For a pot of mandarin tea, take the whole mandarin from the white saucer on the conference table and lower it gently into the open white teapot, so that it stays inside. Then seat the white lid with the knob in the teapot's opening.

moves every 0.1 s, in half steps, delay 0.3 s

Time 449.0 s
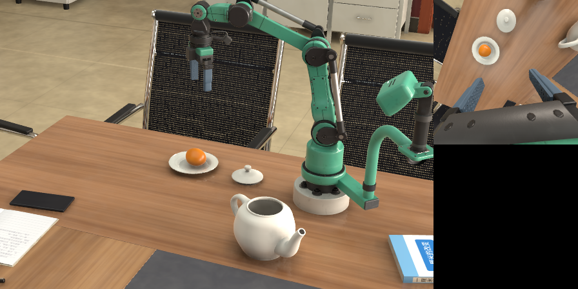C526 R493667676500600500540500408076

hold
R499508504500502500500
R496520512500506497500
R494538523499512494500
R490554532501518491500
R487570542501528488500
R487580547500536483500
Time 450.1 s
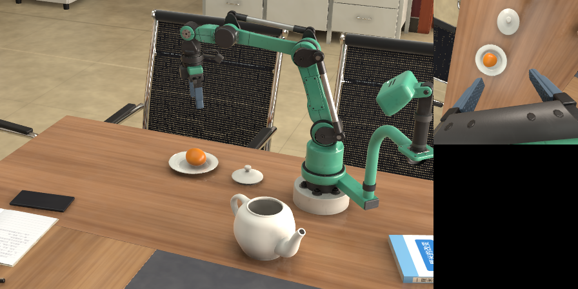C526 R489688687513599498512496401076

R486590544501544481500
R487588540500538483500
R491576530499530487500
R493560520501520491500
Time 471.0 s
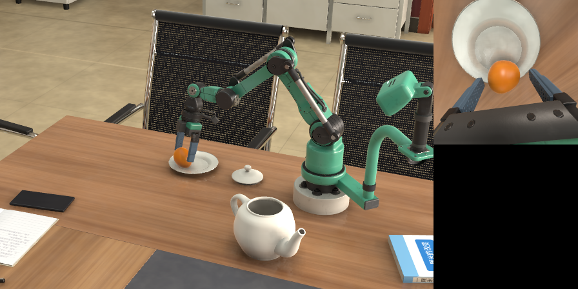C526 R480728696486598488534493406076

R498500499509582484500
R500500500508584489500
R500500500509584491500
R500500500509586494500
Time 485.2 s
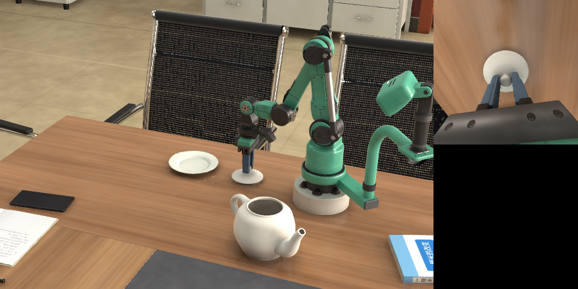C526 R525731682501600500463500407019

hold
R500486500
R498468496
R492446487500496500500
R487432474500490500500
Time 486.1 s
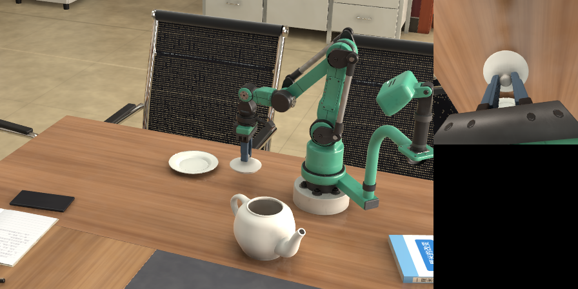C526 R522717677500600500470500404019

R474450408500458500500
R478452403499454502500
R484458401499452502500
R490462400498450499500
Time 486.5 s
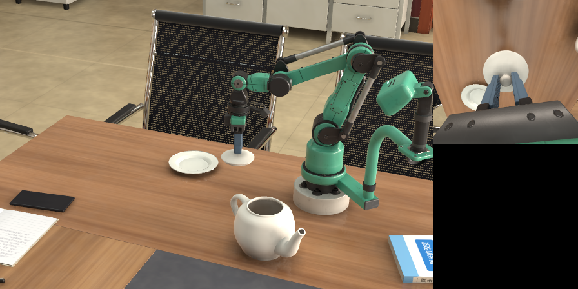C526 R516706661500600500494500400019

R497466397498450499500
R505468393498450499500
R516474394500452500500
R525480395500452500500
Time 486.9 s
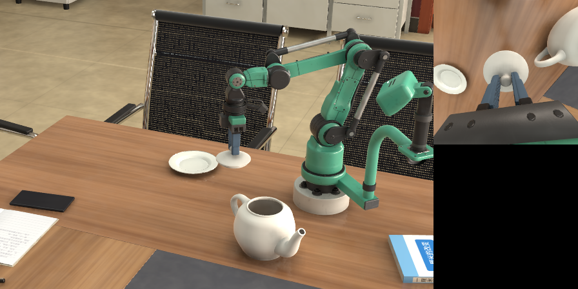C526 R514697641500600500528500404019

R537486396497454500500
R544492404497460500500
R551504411500464500500
R554516420500468500500
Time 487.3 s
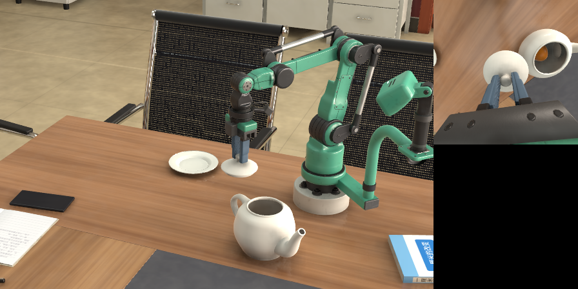C526 R518692619500600501559501419019

R546528439498476499500
R529534462498484499500
R514526483
R505514493
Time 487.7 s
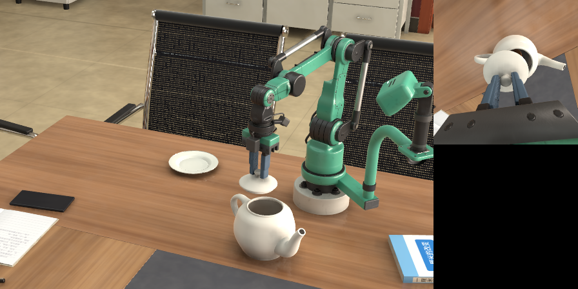C526 R528693602500600500577501436019

R501506498500498500500
hold
R500500500
hold
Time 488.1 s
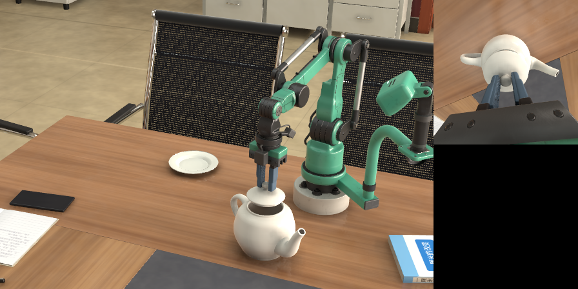C526 R531698598500600500580500440019

hold
R500502500
R500506500
R500510500
R500512500
R500512500
R500512500
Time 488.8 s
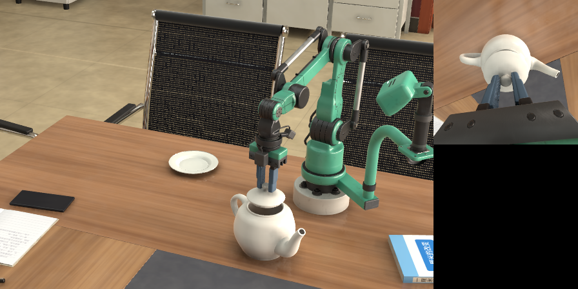C526 R531698598500600500581500441019

R500510500
R500510500
R500510500
R500510500
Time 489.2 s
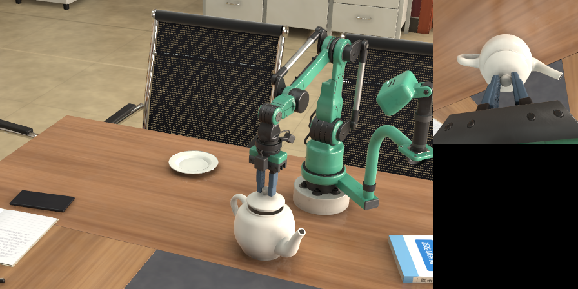C526 R531701598500600500581500441019

R500510500
R500508500
hold
hold
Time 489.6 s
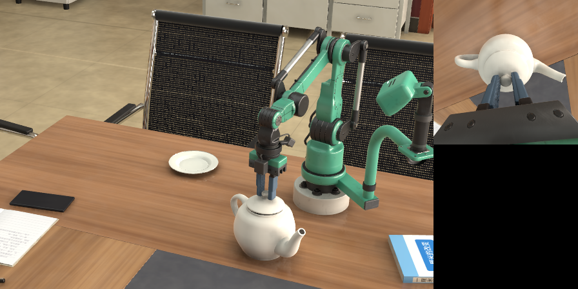C526 R531703598500600500581500441019

hold
R500502500500500500521
hold
hold
hold
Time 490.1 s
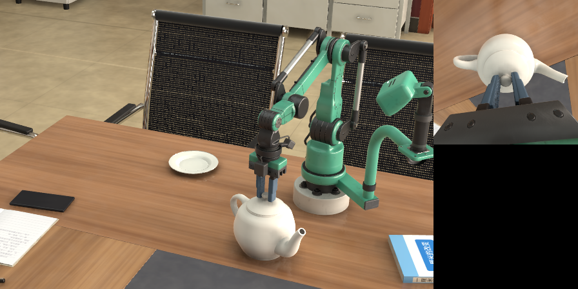C526 R531704598500600500581500441019

hold
hold
R500492500
R502482501
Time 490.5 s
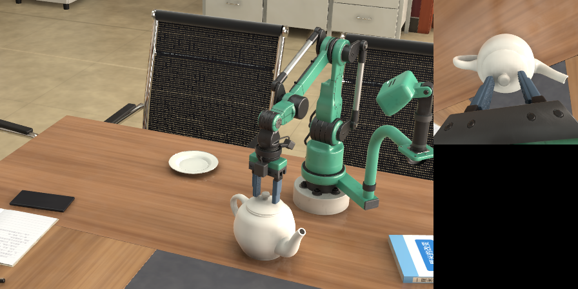C526 R531704598500600500581500441040

R502466504500500500536
R506450509
R510440514
R513432519
R515436520
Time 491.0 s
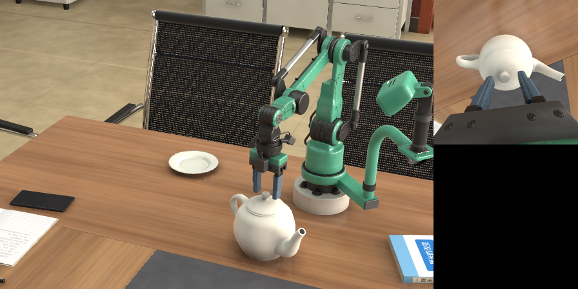C526 R531701599500600500581500441040

R515446520
R511466515
R506480509
R502490504
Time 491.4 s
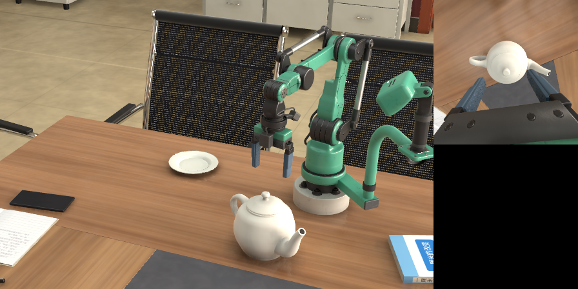C526 R534687602500600500581500441076

hold
hold
hold
hold
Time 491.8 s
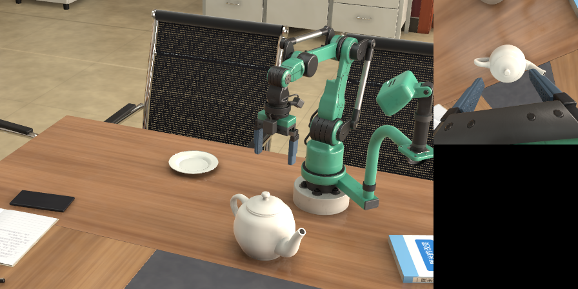C526 R535682604500600500581500441076

hold
hold
hold
hold
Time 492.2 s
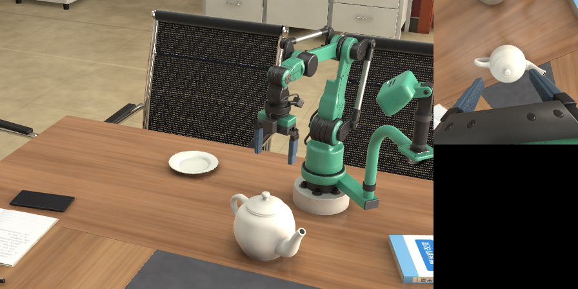C526 R535682604500600500581500441076

hold
hold
hold
hold
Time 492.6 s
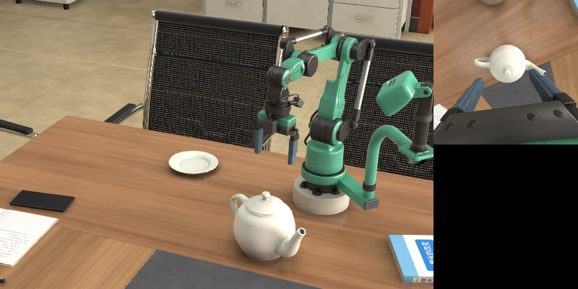C526 R535682604500600500581500441076

done
